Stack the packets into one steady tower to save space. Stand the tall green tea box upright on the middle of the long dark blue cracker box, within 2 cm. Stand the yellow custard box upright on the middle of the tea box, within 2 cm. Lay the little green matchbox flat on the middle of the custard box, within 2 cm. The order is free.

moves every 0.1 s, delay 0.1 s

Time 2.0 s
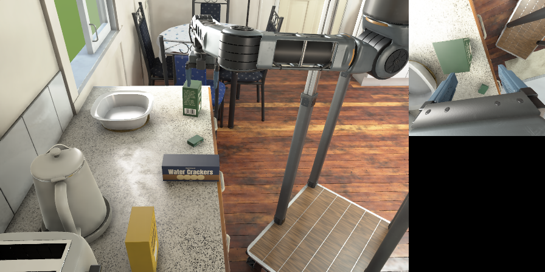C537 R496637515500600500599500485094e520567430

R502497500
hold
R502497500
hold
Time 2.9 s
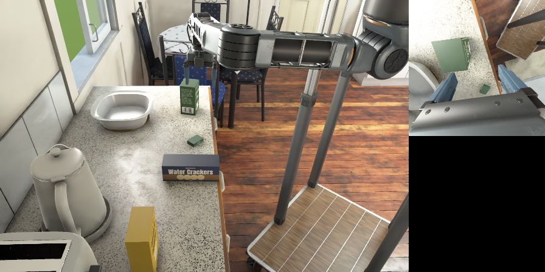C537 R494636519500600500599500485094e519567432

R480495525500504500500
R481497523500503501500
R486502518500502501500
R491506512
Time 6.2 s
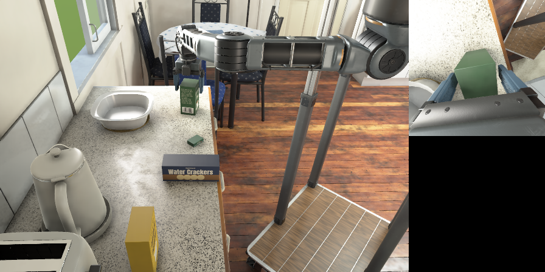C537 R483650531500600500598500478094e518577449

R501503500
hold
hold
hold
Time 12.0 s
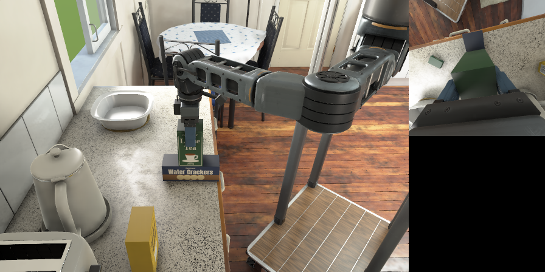C537 R488636428500600500499500400069e555570369

hold
hold
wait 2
R501489501
R501479501
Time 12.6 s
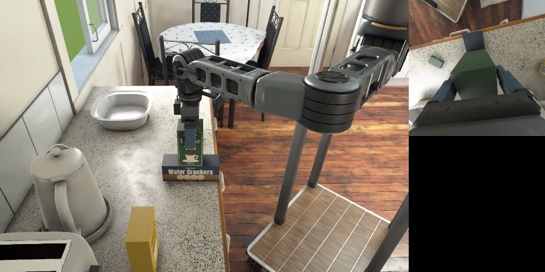C537 R488636428500600500499500400086e555570369

R500467501
R501460502
R501462511500497500500
R502469522500493500477
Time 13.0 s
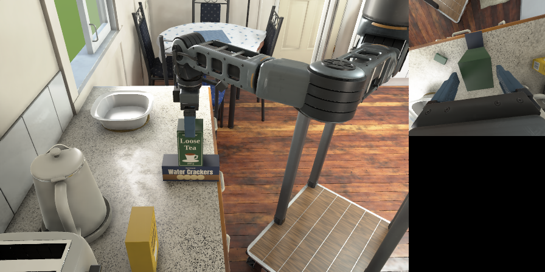C537 R488624428500600500499500400086e555563369

R503481537500489500500
R504493548500486500500
R503506554500484500500
R503517552500483500500
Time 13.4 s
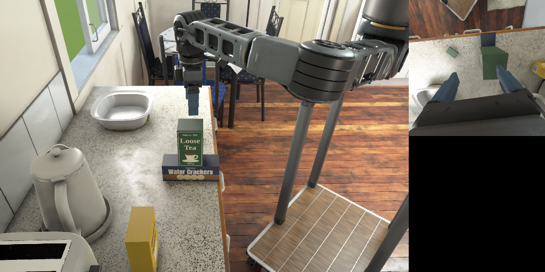C537 R489616443500600500514500401086e549557377

R503527546500482500500
R503535540500482500500
R503543532501482500500
R503547525501482500500
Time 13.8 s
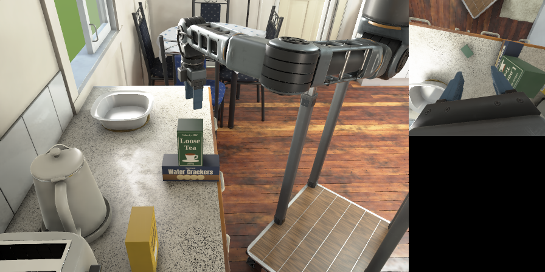C537 R489627463500600499539499408063e538561388

R502550517500483500500
R501550512500484501500
R502548508500486501500
R502541504501489500500
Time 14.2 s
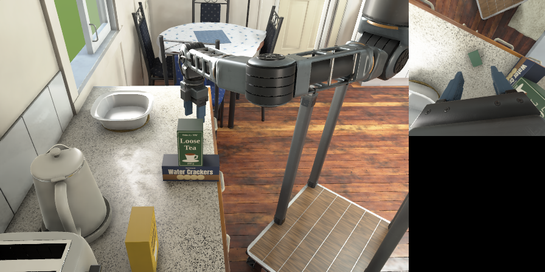C537 R489649471500600499562499421063e532573395

R501533502501492500500
R501525501500495501500
R501517501500498501500
R501510500500499500500
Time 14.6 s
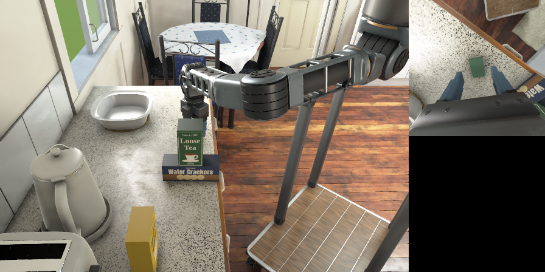C537 R490665472500600500571500430063e531582397

R501503500
hold
hold
hold
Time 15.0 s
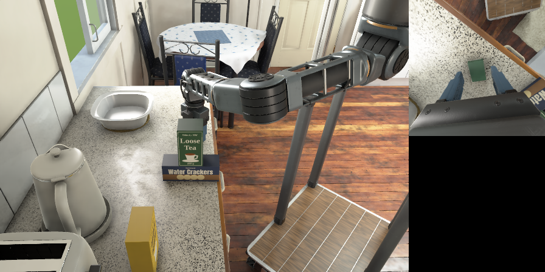C537 R490668472500600500572500430063e531584397

hold
hold
R501498500
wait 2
R501499500
R501501500
R501503500
R501503500
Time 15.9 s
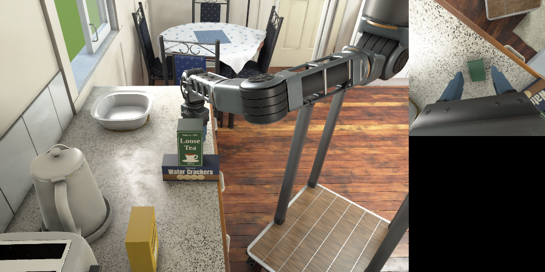C537 R490669472500600500572500430063e531584397

R501503501
R501504501
R501504500500500500470
R501504500
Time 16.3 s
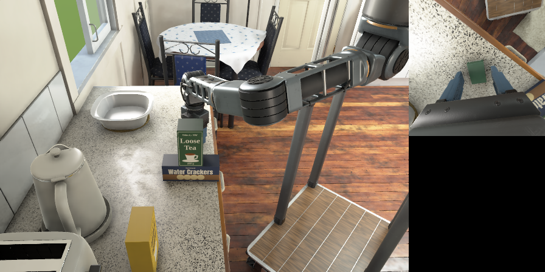C537 R490671472500600500572500430063e531586397

R501503500
R501501501
hold
hold
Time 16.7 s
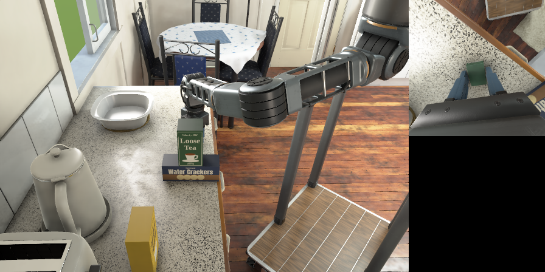C537 R490672472500600500572500430037e531587397

hold
R501490500
R501479500500500500496e501491497
R501466499500498500500e502486495
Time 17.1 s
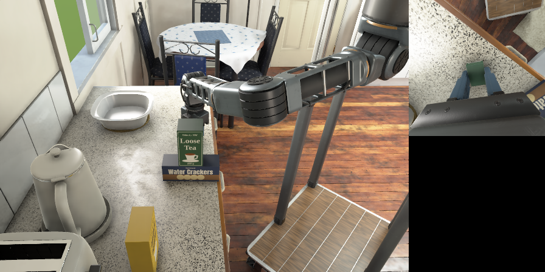C537 R490670472500600500572500430036e531586397

R501457498500496500500
R500449496500495500500
R500447494499494500500
R498446489500493500500
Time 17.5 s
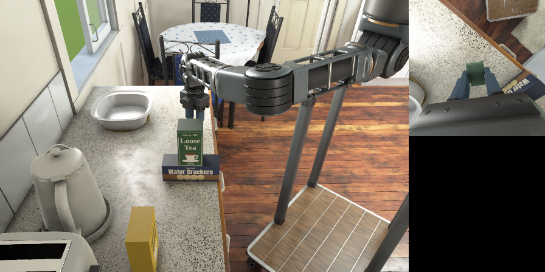C537 R490654471500600500575500434035e533577394

R497448484500493500500
R496451478500493500500
R494454473500492500500
R492460465500492500500
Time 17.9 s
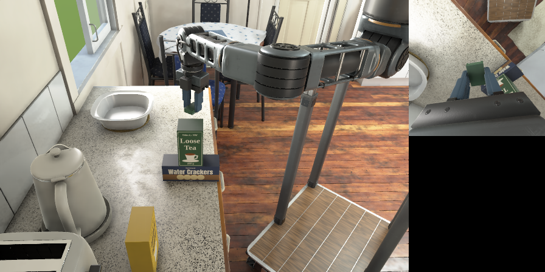C537 R488630463500600500582500443035e537564389

R492466459500491500500
R491473455500491500500
R489478453499491500500
R489485450499491500500
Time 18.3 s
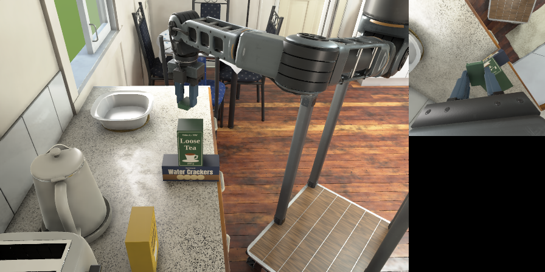C537 R484618447500600501588501453035e545556381

R489489450500491500500
R488493448500491500500
R488496448499491500500
R489499449499491500500
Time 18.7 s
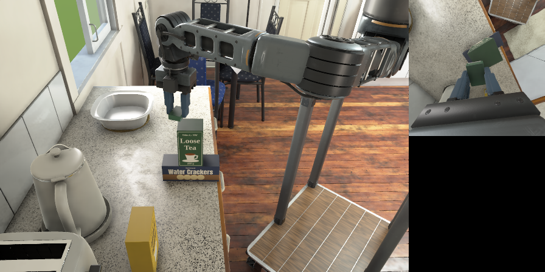C537 R479613422500600500594500467035e553555373

R489501449500491501500
R488504449500491501500
R488505449499491500500
R489507449499492500500
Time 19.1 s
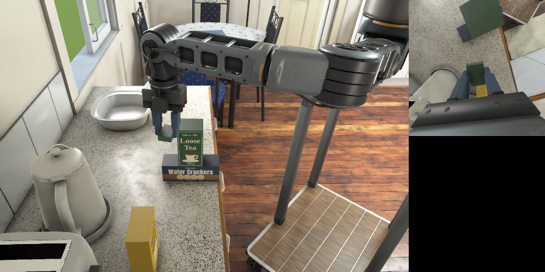C537 R474614402500600501598500478035e558557369

R489508449499492500500
R488510450500492501500
R488511451500492501500
R489512451499493500500
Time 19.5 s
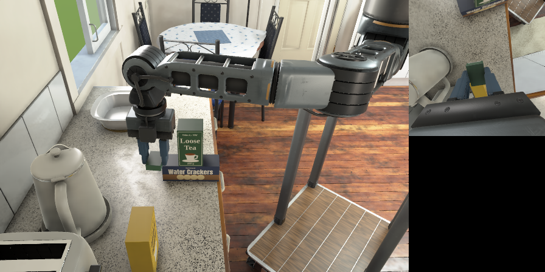C537 R468619377500600501600500492035e558560367

R489512453499494500500
R490512458499495501500
R492512464499496501500
R493511472499497500500
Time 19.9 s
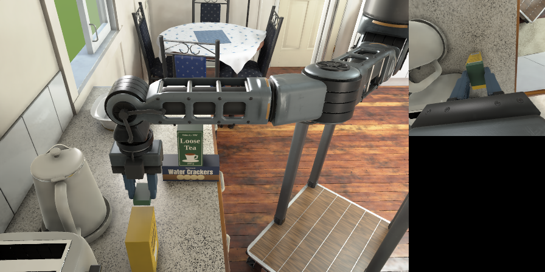C537 R464625357500600500600500501035e554565370

R495510480
R497508489
R498505495
hold
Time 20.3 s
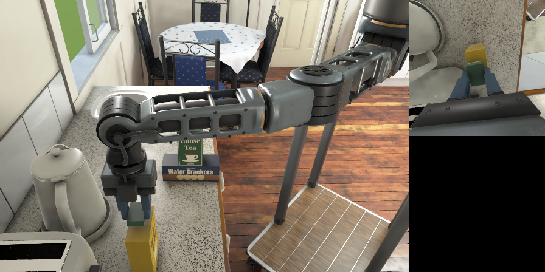C537 R462630349500600500600500503035e549569374

R501500500
hold
R501498501
hold
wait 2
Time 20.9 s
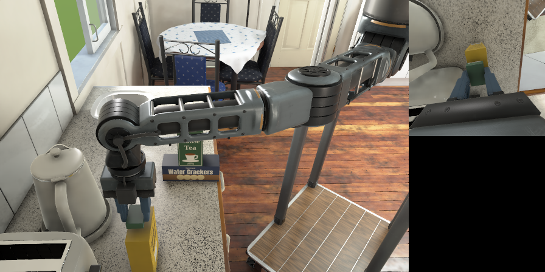C537 R462631349500600500600500503035e549570374

R501498502
hold
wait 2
R502500501
R502502501
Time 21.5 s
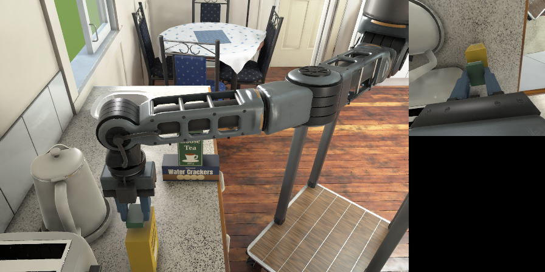C537 R462631349500600500600500503035e549570374

R503504501
R503506502500500501500
R502506502
R501505501
